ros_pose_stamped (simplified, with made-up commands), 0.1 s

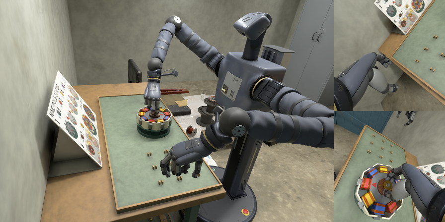R 493 -48 120, -1 0 -100, 33 94 0, 24, tips 15 25 124, 24 64 125, 6 65 125, -10 42 56, -22 42 51. L 560 409 175, 0 0 -100, -92 39 0, 62, tips 15 -8 124, 24 -85 125, 6 -85 125, -10 -40 66, -21 -39 60. Base. Camera 795 808 628, -34 -81 -48, -93 34 9
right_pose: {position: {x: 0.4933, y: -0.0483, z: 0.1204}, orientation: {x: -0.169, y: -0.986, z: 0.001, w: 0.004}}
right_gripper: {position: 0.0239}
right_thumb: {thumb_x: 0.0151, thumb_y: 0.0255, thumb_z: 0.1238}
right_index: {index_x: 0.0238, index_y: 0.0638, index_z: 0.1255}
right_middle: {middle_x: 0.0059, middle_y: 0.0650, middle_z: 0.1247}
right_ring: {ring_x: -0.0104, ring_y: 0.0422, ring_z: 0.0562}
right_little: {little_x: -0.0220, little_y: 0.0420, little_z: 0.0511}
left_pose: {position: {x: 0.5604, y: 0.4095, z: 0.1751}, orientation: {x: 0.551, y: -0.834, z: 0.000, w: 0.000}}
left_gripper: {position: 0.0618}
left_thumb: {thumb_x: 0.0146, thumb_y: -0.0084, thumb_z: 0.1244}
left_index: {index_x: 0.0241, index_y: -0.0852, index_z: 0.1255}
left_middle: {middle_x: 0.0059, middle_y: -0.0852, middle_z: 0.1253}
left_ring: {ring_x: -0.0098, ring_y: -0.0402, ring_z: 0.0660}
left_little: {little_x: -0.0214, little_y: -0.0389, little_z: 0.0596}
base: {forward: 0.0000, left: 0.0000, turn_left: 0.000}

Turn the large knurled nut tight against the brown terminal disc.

right_pose: {position: {x: 0.4937, y: -0.0486, z: 0.1202}, orientation: {x: -0.218, y: -0.976, z: -0.002, w: 0.000}}
right_gripper: {position: 0.0091}
right_thumb: {thumb_x: 0.0172, thumb_y: 0.0437, thumb_z: 0.1185}
right_index: {index_x: 0.0221, index_y: 0.0533, index_z: 0.1222}
right_middle: {middle_x: 0.0061, middle_y: 0.0557, middle_z: 0.1218}
right_ring: {ring_x: -0.0105, ring_y: 0.0424, ring_z: 0.0559}
right_little: {little_x: -0.0214, little_y: 0.0412, little_z: 0.0507}
left_pose: {position: {x: 0.5606, y: 0.4096, z: 0.1751}, orientation: {x: 0.551, y: -0.834, z: 0.000, w: 0.000}}
left_gripper: {position: 0.0620}
left_thumb: {thumb_x: 0.0147, thumb_y: -0.0080, thumb_z: 0.1244}
left_index: {index_x: 0.0241, index_y: -0.0854, index_z: 0.1255}
left_middle: {middle_x: 0.0058, middle_y: -0.0853, middle_z: 0.1254}
left_ring: {ring_x: -0.0099, ring_y: -0.0401, ring_z: 0.0659}
left_little: {little_x: -0.0211, little_y: -0.0390, little_z: 0.0591}
